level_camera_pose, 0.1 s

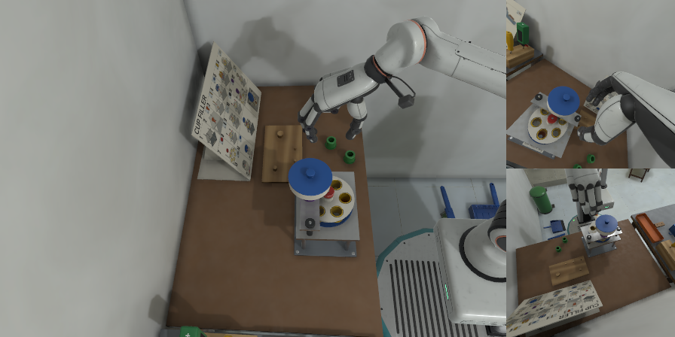R 121 796 607, -4 100 -5, -100 -3 7, 69, tips 21 21 177, 34 112 178, 9 112 178, -14 57 94, -30 55 84. Base. Camera 1173, -8 84 54, 100 10 0
R530699402496600495400497507069t500500500i500500500m500500500r500500500l500500500 B500500500

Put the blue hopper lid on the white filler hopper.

R532698404498600495400498507070r500500499
